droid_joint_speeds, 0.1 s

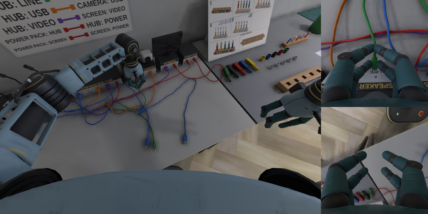R joints 77 108 -70 140 98 -92 -58, 288 -368 191, 0 0 -100, 0 100 0, 27, tips 18 -22 131, 19 22 131, -19 21 131, -19 -21 131. L joints 68 22 -73 69 -112 90 154, 557 123 49, 0 0 -100, -35 94 0, 0, tips 18 4 130, 19 -6 131, -19 -10 131, -19 11 130. Torso joints 667. Base. Head 0 60. Camera 120 -2 570, 50 0 -87, 0 -100 0

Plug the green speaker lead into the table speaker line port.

[0.00, 0.00, 0.00, 0.00, 0.00, 0.00, 0.00, 0.76, 0.000, 0.000, 0.000, 0.000, 0.000, 0.000, 0.000, 0.000, 0.000, 0.000, 0.000, 0.000, -0.01, -0.04, -0.01, -0.09, -0.01, -0.04, -0.04, 1.00, 0.000, 0.000, 0.000, 0.000, 0.000, 0.000, 0.000, 0.000, 0.000, 0.000, 0.000, 0.000, 0.000, 0.000, 0.000, 0.00, 0.00, 0.00]
